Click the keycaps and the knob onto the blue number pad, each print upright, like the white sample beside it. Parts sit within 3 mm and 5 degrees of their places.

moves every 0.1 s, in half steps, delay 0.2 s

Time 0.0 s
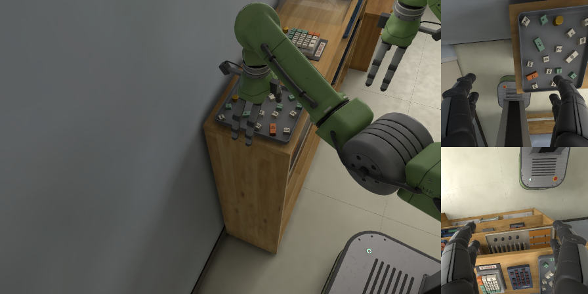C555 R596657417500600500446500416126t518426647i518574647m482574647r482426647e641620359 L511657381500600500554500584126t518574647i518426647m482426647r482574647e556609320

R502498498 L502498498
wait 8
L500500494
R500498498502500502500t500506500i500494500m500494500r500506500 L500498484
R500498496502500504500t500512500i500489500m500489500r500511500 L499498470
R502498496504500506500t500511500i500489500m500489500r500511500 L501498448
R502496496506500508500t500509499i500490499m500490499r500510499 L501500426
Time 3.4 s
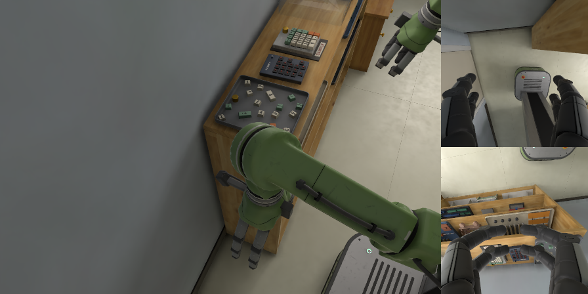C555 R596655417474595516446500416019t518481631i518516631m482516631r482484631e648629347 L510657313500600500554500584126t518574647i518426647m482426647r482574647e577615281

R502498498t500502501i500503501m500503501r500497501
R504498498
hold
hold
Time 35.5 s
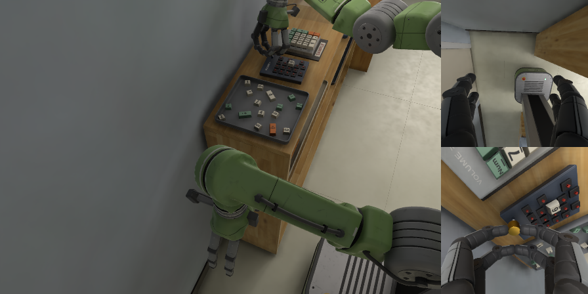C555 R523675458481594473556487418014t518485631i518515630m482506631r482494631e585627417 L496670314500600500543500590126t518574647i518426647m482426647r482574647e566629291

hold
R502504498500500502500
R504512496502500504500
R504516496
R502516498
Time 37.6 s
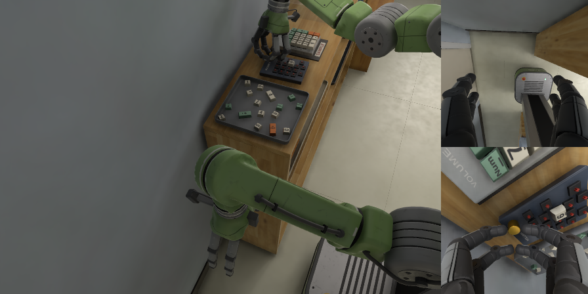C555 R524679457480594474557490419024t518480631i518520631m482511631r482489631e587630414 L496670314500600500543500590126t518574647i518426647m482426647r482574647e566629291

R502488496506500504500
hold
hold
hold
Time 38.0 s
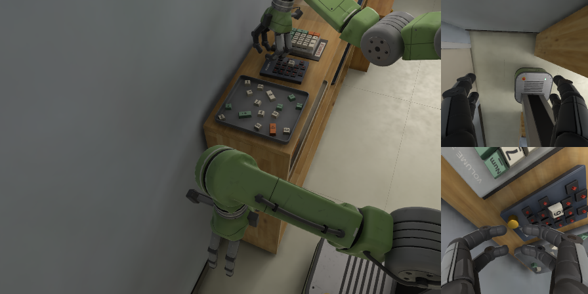C555 R524676457475595482557500418021t518481631i518519631m482518630r482482630e589632411 L496670314500600500543500590126t518574647i518426647m482426647r482574647e566629291

hold
R502500496t500504500i500497500m500497500r500503500
Rt500506500i500495500m500495500r500505500
Ri500495500
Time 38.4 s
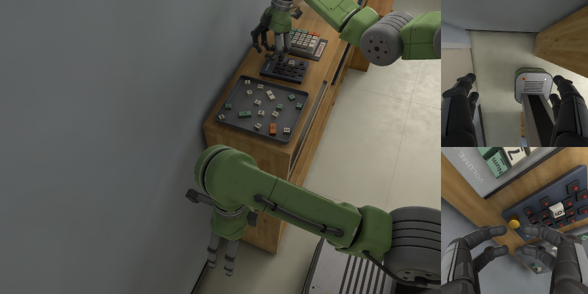C555 R523676457475595482557500418021t518481631i518519631m482518630r482482630e589632411 L496671314500600500543500590126t518574647i518426647m482426647r482574647e566629291

R500500498t500504500i500495500m500495500r500505500
Rt500503500i500495500m500496500r500504500
Rt500498500i500499500m500499500r500501500
R502500498t500501499i500496498m500496498r500504498
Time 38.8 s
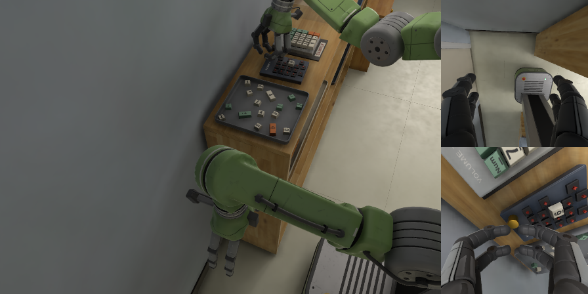C555 R523676457475595482557500418009t518488631i518513631m482512630r482488630e589632411 L496670314500600500543500590126t518574647i518426647m482426647r482574647e566629291

R502500498502500502500t500501500i500499500m500499500r500501500
Rt500501499i500497499m500498499r500502499
Rt500503498i500495497m500496498r500504498
R502504496t500501500i500499500m500499500r500501500
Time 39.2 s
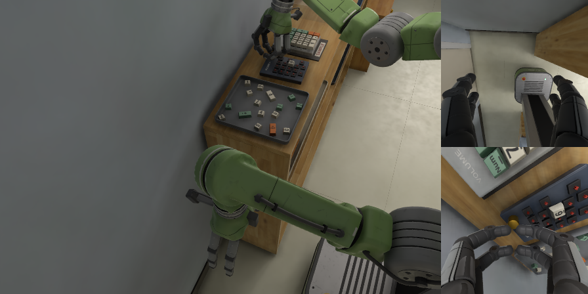C555 R523677457474595482557500418005t518489630i518510630m482510630r482490630e589632411 L496670314500600500543500590126t518574647i518426647m482426647r482574647e566629291

R500508496t500502500i500497499m500497499r500503499
R500514496t500500502i500503502m500502502r500498502
R502520496t500499502i500503502
R502530494i500504503
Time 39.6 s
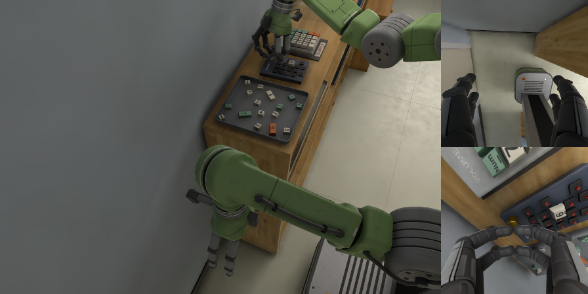C555 R523677457474595483557501418000t518491629i518507629m482507629r482493629e590633411 L496670314500600500543500590126t518574647i518426647m482426647r482574647e566629291

R502540492t500498503i500504503
R502540492t500497504i500505505
R504536492i500505505
R504526494t500499503i500501503m500496498r500504498
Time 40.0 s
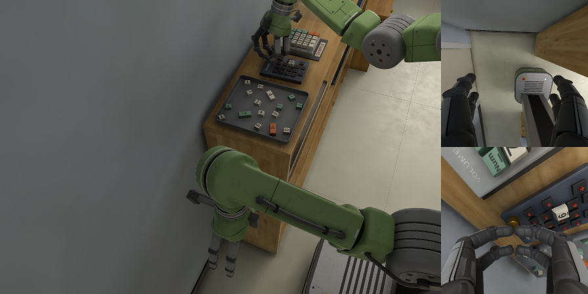C555 R523678457474595485557503418000t518492627i518508626m482509631r482491631e589633410 L496670313500600500543500590126t518574647i518426647m482426647r482574647e566629291

R504514494t500501501i500497501m500493496r500507496
R504500496t500502501i500496501m500493496r500507496
R504488498i500496500
R504484500t500502501
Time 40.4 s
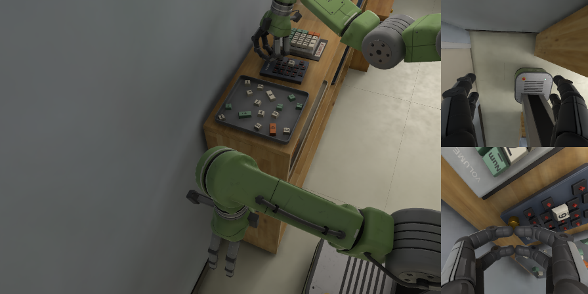C555 R523678457475595484558502418000t518491627i518507627m482506629r482494629e589633410 L496671314500600500543500590126t518574647i518426647m482426647r482574647e566629291

R504484498t500498503i500504503m500504502r500496502
R504490496
hold
Rt500499500
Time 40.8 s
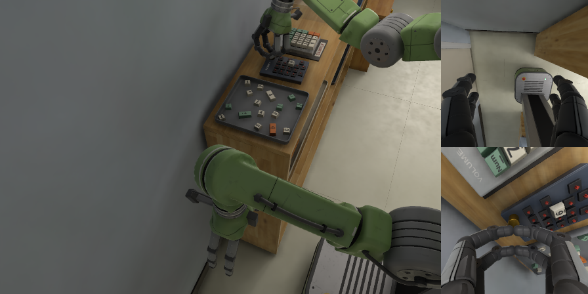C555 R523676457474595483557501418000t518492629i518506628m482507629r482493629e589632411 L496671314500600500543500590126t518574647i518426647m482426647r482574647e566629291

R500500500
R498500498500502500500t500497500i500503500m500503500r500497500
R492498488500508500500t500494500i500507500m500506500r500494500
R480498474500518500500m500506500r500494500
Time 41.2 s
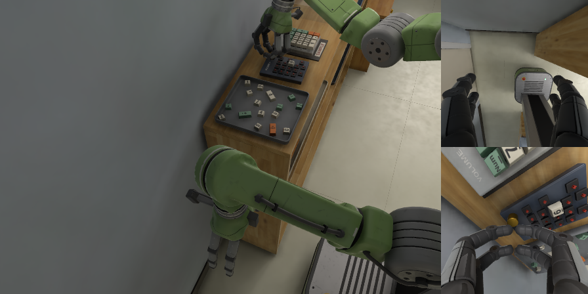C555 R523676457474595483557501418003t518490631i518509630m482510630r482490630e589632411 L496670314500600500543500590126t518574647i518426647m482426647r482574647e566629291

R463498455500532500500
R447498437500544500500
R439498429500550500500
R435498425498554500500
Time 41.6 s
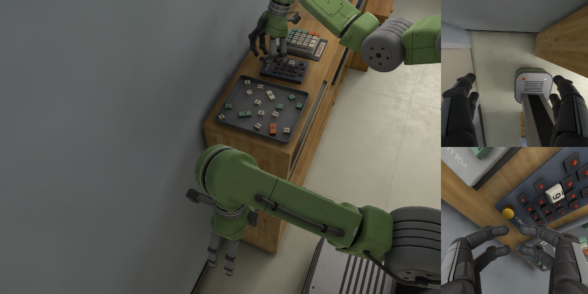C555 R517676450472595487542500409015t518484631i518516630m482516631r482484631e589635405 L496670314500600500543500590126t518574647i518426647m482426647r482574647e566629291

R437498425498554500500
R439498427500554500500
R439498427500556500500
R439498427500556502500
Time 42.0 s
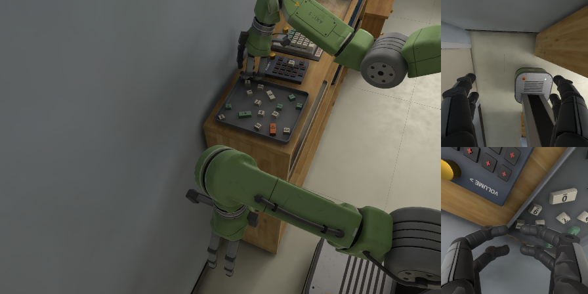C555 R504676435470595498505500400016t518484631i518516630m482516631r482484631e585637396 L496670314500600500543500590126t518574647i518426647m482426647r482574647e566629291

R445510433498550502500
R453520441498544502500
R467518459498532502500
R482512474500518502500
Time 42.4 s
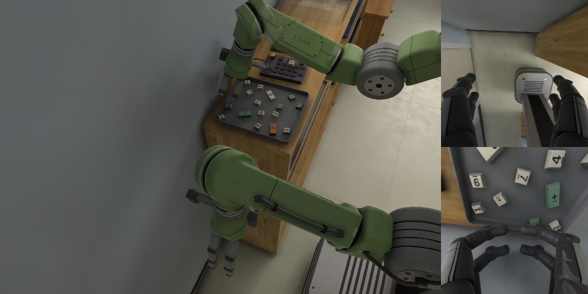C555 R491677421471595510468500405016t518484631i518516630m482516631r482484631e579637390 L496670314500600500543500590126t518574647i518426647m482426647r482574647e566629291

R494506488500508500500
R500502496500504500500
hold
hold
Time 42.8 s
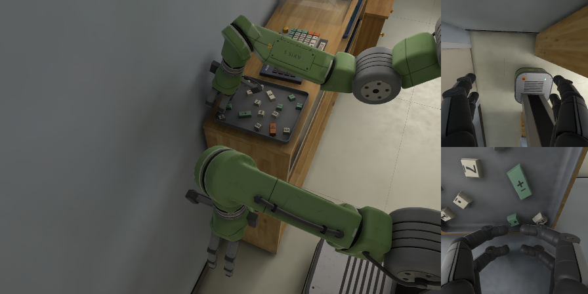C555 R487680416473595513456500410016t518484631i518516630m482516631r482484631e577637388 L496671314500600500543500590126t518574647i518426647m482426647r482574647e566629291

hold
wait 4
R502498502
hold
hold
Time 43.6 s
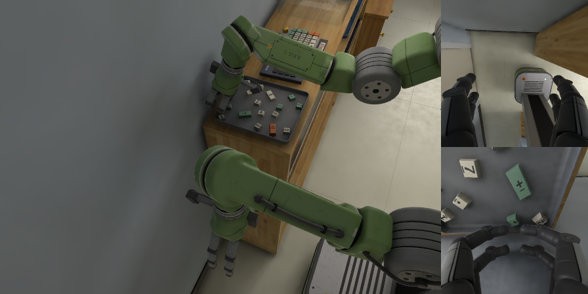C555 R487680416472595513456500410016t518484631i518516630m482516631r482484631e577637388 L496671314500600500543500590126t518574647i518426647m482426647r482574647e566629291

hold
R504500500t500506500i500495500m500495500r500505500
R504502500
R504504500i500495500m500495500r500505500
R504502500t500503500i500495500m500495500r500505500
R504502500t500503500i500495500m500495500r500505500
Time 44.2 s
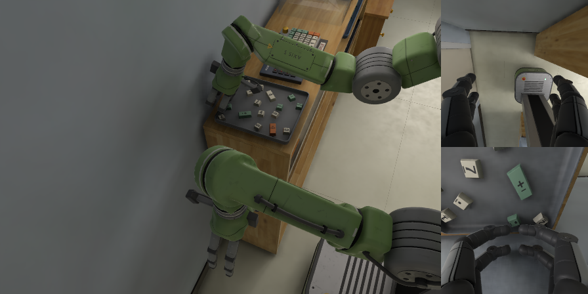C555 R487680416472595513456500410009t518489631i518513630m482513631r482487631e577637388 L496671314500600500543500590126t518574647i518426647m482426647r482574647e566629291

R504502500t500503500i500495500m500495500r500505500
R504504500t500504500i500495500m500495500r500505500
R502506500t500499500i500499500m500499500r500501500
Rt500502498i500496497m500496497r500504497
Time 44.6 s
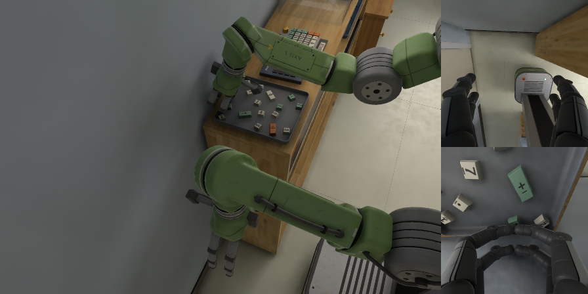C555 R488681416472595513456500410000t518493631i518507631m482507631r482493631e578637388 L496671314500600500543500590126t518574647i518426647m482426647r482574647e566629291

R502506498t500504497i500493496m500492495r500508495
R504506496t500506497i500491495m500491494r500509494
R508504492i500492496m500491495r500509495
R514504486
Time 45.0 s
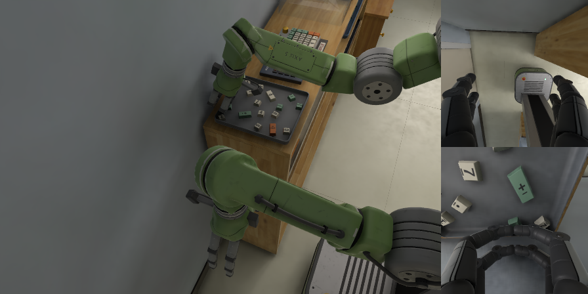C555 R488682416472595513456500410000t518494629i518505629m482506630r482494630e578637388 L496670314500600500543500590126t518574647i518426647m482426647r482574647e566629291

R516504480
R516504482
R510504488
R506500494
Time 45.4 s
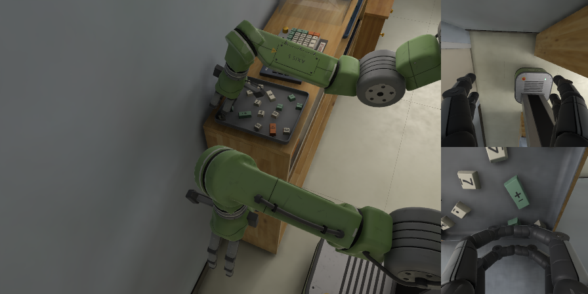C555 R490682413472595513456500410000t518494629i518505629m482506630r482494630e581639386 L496671314500600500543500590126t518574647i518426647m482426647r482574647e566629291

R504496498
R502490500
R502484500
hold
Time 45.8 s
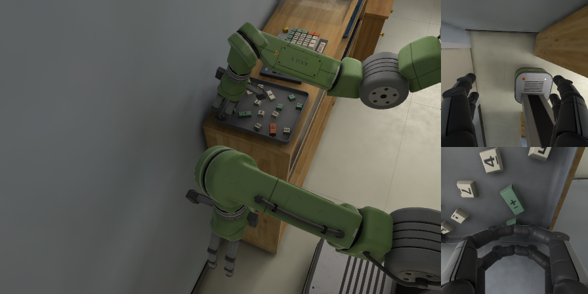C555 R491682412472595513456500410000t518494630i518505629m482506630r482494630e581639386 L496671314500600500543500590126t518574647i518426647m482426647r482574647e566629291

hold
R502498500
hold
R502498500500494500500
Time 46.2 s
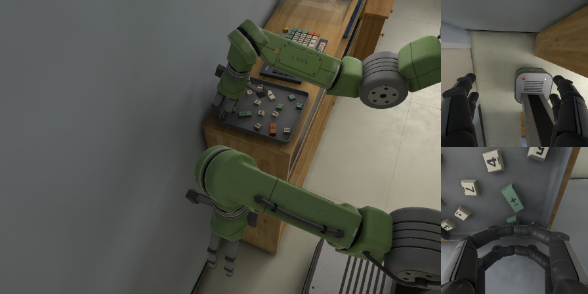C555 R491680412472595513456500410000t518494630i518505630m482506630r482494630e581639386 L496670314500600500543500590126t518574647i518426647m482426647r482574647e566629291

R500498498500474500500t500500499i500498498m500497497r500503497
R498496494500452500500t500494500i500506500m500505499r500495499
R498496494500446502500t500489501i500511501m500511500r500489500
R500498496500454502500i500511501
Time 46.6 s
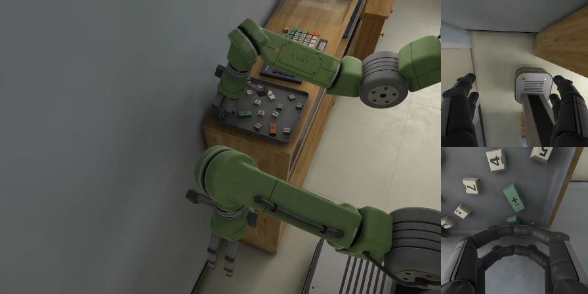C555 R490680412472595511463500407000t518494630i518505630m482506630r482494630e581639386 L496671314500600500543500590126t518574647i518426647m482426647r482574647e566629291

R502498498500472500500m500507501r500493501
R502498498500488500500m500503501r500497501
hold
Rt500501500i500499500m500500501r500500501
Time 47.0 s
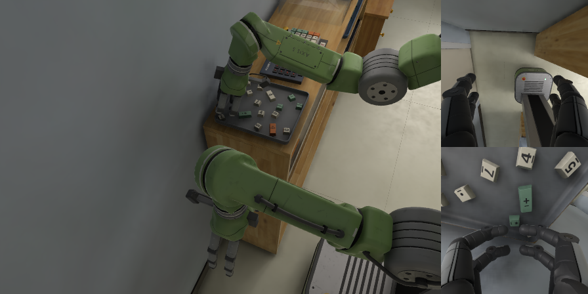C555 R490679411469595501495500400017t518483631i518517630m482516630r482484630e581638388 L496670314500600500543500590126t518574647i518426647m482426647r482574647e566629291

hold
Rm500499500r500501500
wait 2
R502508498
R500518498500502500500
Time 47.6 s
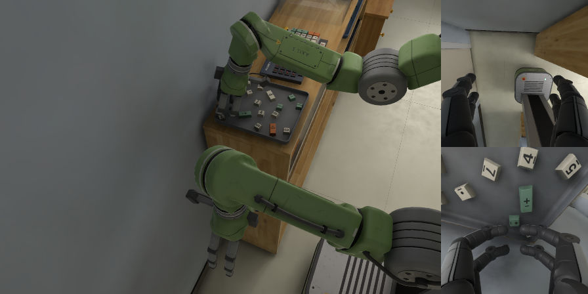C555 R490679411469595501495500400016t518484631i518516630m482516631r482484631e581638388 L496671314500600500543500590126t518574647i518426647m482426647r482574647e566629291

R502518498
R502510500
hold
R502500500
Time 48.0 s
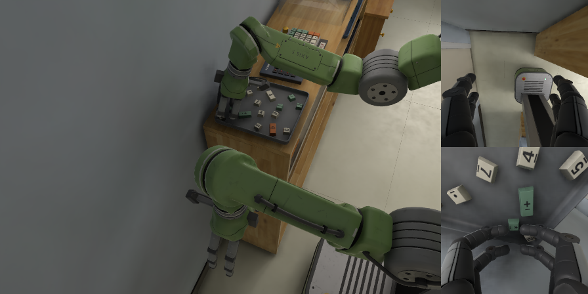C555 R490683411469595502494500400016t518484631i518516630m482516631r482484631e581639388 L496671314500600500543500590126t518574647i518426647m482426647r482574647e566629291

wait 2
Rt500505500i500495500m500495500r500505500
hold
Ri500495500m500495500r500505500
Rt500499500i500500499m500495500r500505500
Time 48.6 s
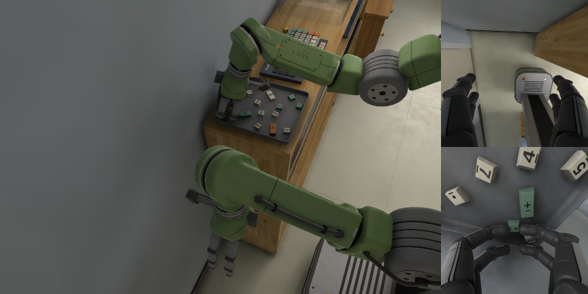C555 R490683411469595502494500400012t518486631i518514631m482514631r482486631e582639388 L496671314500600500543500590126t518574647i518426647m482426647r482574647e566629291

Rt500499499i500500499m500495500r500505500
Rm500495500r500505500
Rt500501499i500498499m500499499r500501499
Rt500504498i500495498m500497497r500503497
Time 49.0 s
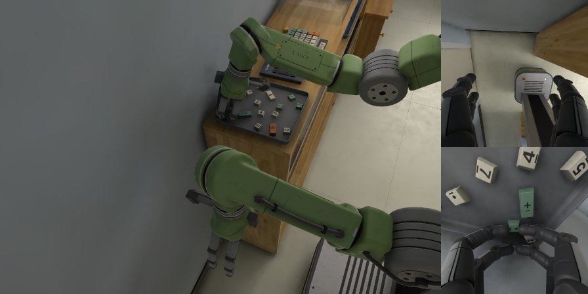C555 R490683411469595502494500400013t518486631i518514630m482507631r482493631e582639388 L496671314500600500543500590126t518574647i518426647m482426647r482574647e566629291

Rt500504499m500498498r500502498
R502494498i500496499
R502492498
R502494500
hold
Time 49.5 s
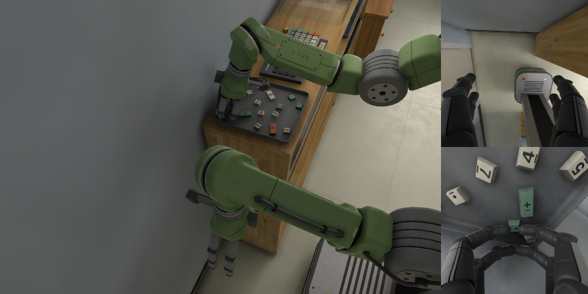C555 R490682411469595502494500400011t518487631i518514631m482507630r482493630e582639388 L496671314500600500543500590126t518574647i518426647m482426647r482574647e566629291

hold
hold
R502490500500510500500
R504482504500524500500
R512470514500542500500
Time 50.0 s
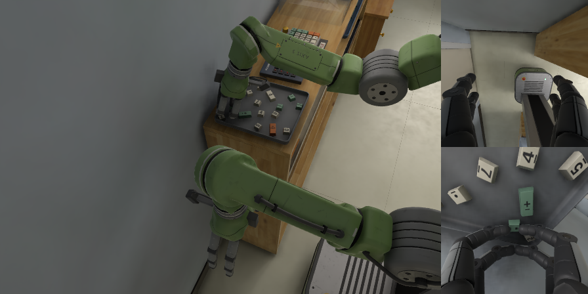C555 R490681411469595502491500400011t518487631i518514631m482507630r482493630e581639388 L496671314500600500543500590126t518574647i518426647m482426647r482574647e566629291

R523466528500556500500
R539474545500566500500i500494497m500498499r500502499
R553488561500570500500
R561496569500572500500
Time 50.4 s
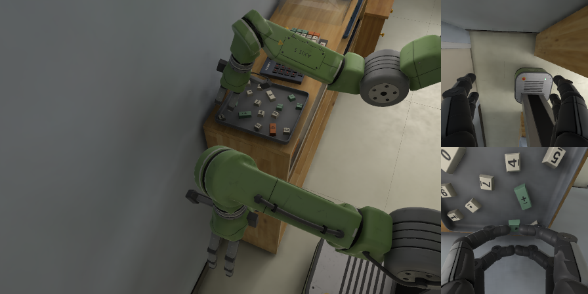C555 R494676417472595513455499411011t518487631i518514631m482507630r482493630e583639387 L496671314500600500543500590126t518574647i518426647m482426647r482574647e566629291

R563498571502572500500i500495497
R565500571502572500500
R567500569500572500500
R567498567500572500500
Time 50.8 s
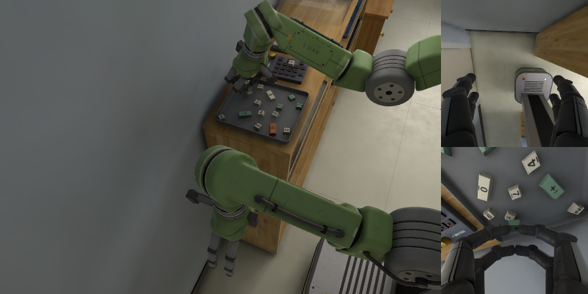C555 R507675432482595526416499445011t518487631i518514631m482507630r482493630e587640389 L496670314500600500543500590126t518574647i518426647m482426647r482574647e566629291

R569498565502570500500
R569498565502570498500
R567494563500570498500
R561490557500566500500
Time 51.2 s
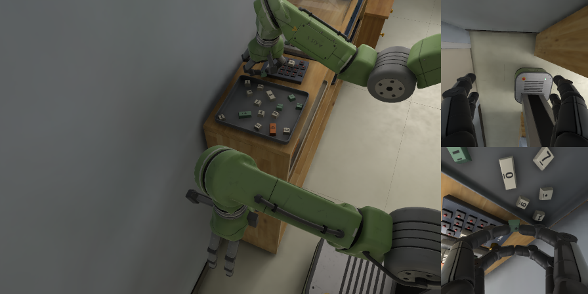C555 R522675446497595532400499494011t518487631i518514631m482507630r482493630e589640393 L496671314500600500543500590126t518574647i518426647m482426647r482574647e566629291

R555490549502558500500
R541492533502540498500
R524494520500524498500
R512496508500512500500
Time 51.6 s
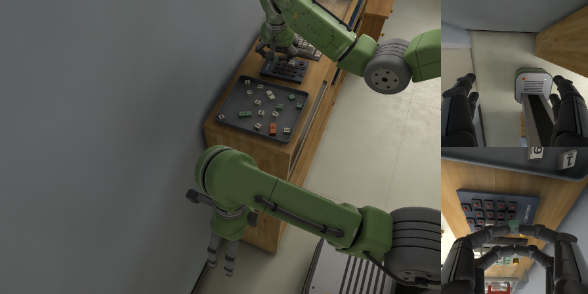C555 R533674457510595530406499535011t518487631i518514631m482507630r482493630e588639397 L496670314500600500543500590126t518574647i518426647m482426647r482574647e566629291

hold
hold
hold
hold
hold
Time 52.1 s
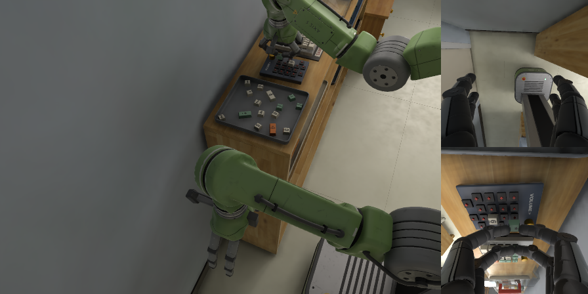C555 R535673458512595530408499540011t518487631i518514631m482507630r482493630e588638398 L496670314500600500543500590126t518574647i518426647m482426647r482574647e566629291

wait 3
R500508500
R500516502500500498500
R502518502
R502516500
R502510498
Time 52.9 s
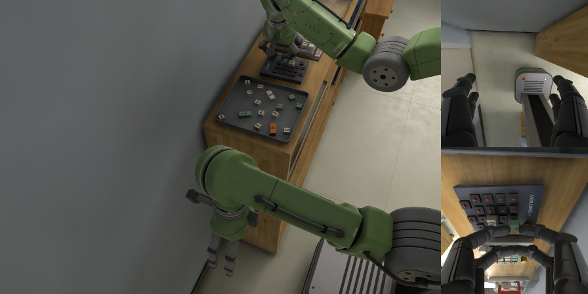C555 R535676458513595530408500539011t518487631i518514631m482507630r482493630e588639398 L496670314500600500543500590126t518574647i518426647m482426647r482574647e566629291

R502504498
R502502498
hold
hold
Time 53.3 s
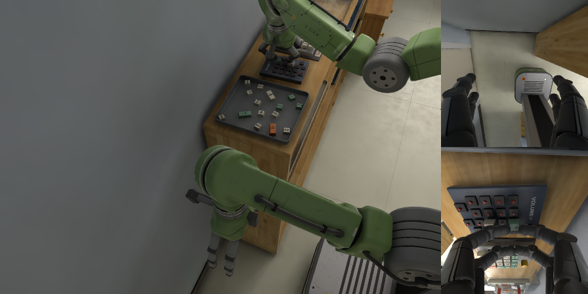C555 R535678458513595530408500539011t518487631i518514630m482507630r482493630e588639398 L496670314500600500543500590126t518574647i518426647m482426647r482574647e566629291

Rt500502499i500498499m500499499r500501499
Rt500501500i500500501m500499500r500501500
Rt500499500i500501500m500501500r500499500
Rt500498500i500502500m500502500r500498500
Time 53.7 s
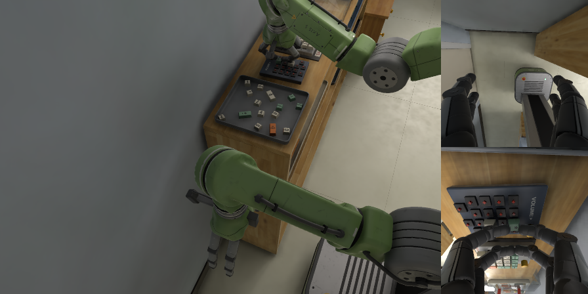C555 R535678458513595530408500539011t518486631i518514630m482507630r482493630e588639398 L496670314500600500543500590126t518574647i518426647m482426647r482574647e566629291

Rt500497500i500503500m500503500r500497500
R502496500t500496500i500503500m500503500r500497500
R502490500t500498500m500506500r500494500
R502486498498500502500i500499500m500506500r500494500
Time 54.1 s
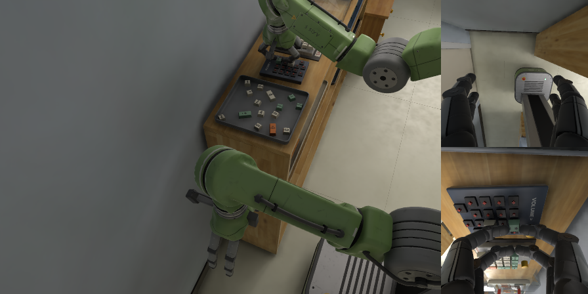C555 R535678458513595530408500539016t518484631i518516631m482509630r482491630e588639398 L496671314500600500543500590126t518574647i518426647m482426647r482574647e566629291

R502488498t500501499i500499500
Rm500503501r500497501
hold
Rt500501500
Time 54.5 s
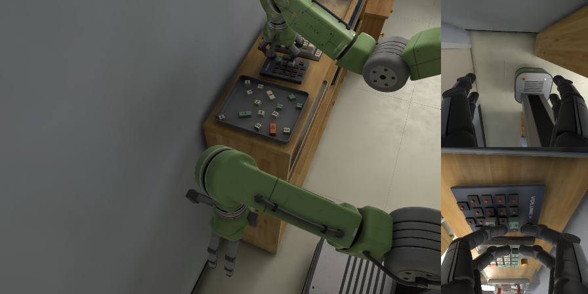C555 R535676458512595529408500539017t518483631i518516630m482515630r482486630e588639398 L496670314500600500543500590126t518574647i518426647m482426647r482574647e566629291

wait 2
Rt500505500i500495500m500495500r500505500
R502500500
Rt500505500i500495500m500495500r500505500
R502500500t500501499i500498499m500498499r500502499
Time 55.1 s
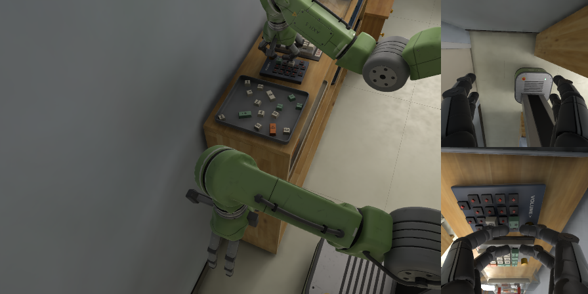C555 R535676458512595529408500539011t518487631i518514631m482514631r482486631e588639398 L496670314500600500543500590126t518574647i518426647m482426647r482574647e566629291

R502500500t500503498i500495497m500495497r500505497
R502502500t500499500i500499500m500499500r500501500
R502504500t500501500i500497499m500497499r500503499
R502506500t500500502i500501502m500501502r500499502
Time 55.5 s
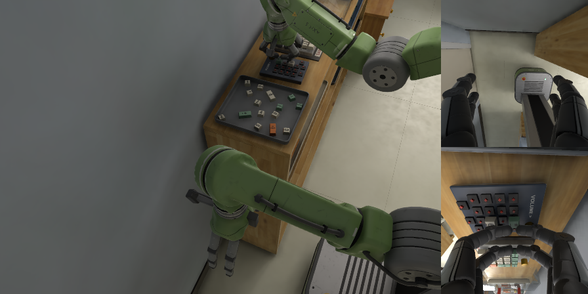C555 R535676458512595529408500539003t518490629i518509629m482509629r482491629e588639398 L496670314500600500543500590126t518574647i518426647m482426647r482574647e566629291

R502514500t500500501m500501501r500499501
R504522500
R508532500498502498500i500502502
R508538500t500497504i500503503
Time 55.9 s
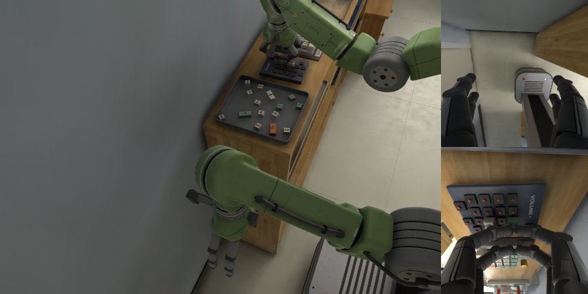C555 R534678459511595529408499539000t518492628i518507628m482509630r482491630e588639398 L496670313500600500543500590126t518574647i518426647m482426647r482574647e566629291

R508538500t500496505i500504505
R508534500i500504505
R506524500t500497504i500502503m500498499r500502499
R506514498t500499503i500499502m500494497r500505497
